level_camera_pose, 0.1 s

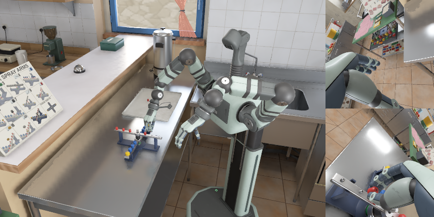R -67 867 1311, 0 100 1, -49 1 -87, 7, tips 13 29 104, 21 48 105, 5 49 105, -8 36 47. L 102 651 903, 0 100 0, 90 0 43, 81, tips 13 10 103, 18 -89 104, 3 -89 105, -11 -90 102. Base. Camera 1005, 0 49 87, 100 0 0
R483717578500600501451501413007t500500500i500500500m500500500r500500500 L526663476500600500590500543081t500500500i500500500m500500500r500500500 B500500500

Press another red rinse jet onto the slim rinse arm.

R485719577500600500451500413000t501510497i499494498m499496498 L525663476500600500590500543081
